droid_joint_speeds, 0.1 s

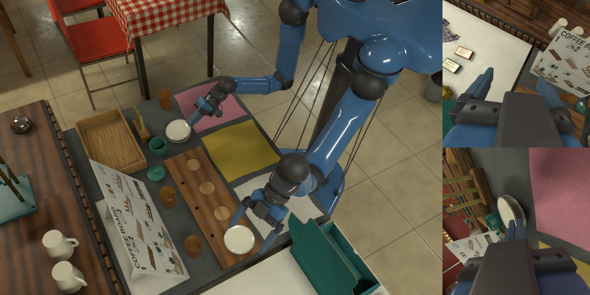R joints -2 -9 125 -2 -67 92, 529 -206 848, 75 0 -66, -66 0 -75, 4. L joints 24 51 103 4 -112 -3, 660 453 1157, 64 21 -74, 31 -95 0, 94. Torso joints 588. Base. Camera 949 785 2130, -30 -51 -81, -88 47 3

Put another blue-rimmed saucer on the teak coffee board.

[0.00, 0.07, 0.13, 0.00, -0.20, 0.00, 1.00, 0.00, 0.00, 0.00, 0.00, 0.00, 0.00, 0.00, 0.000, 0.000, 0.000, 0.00]
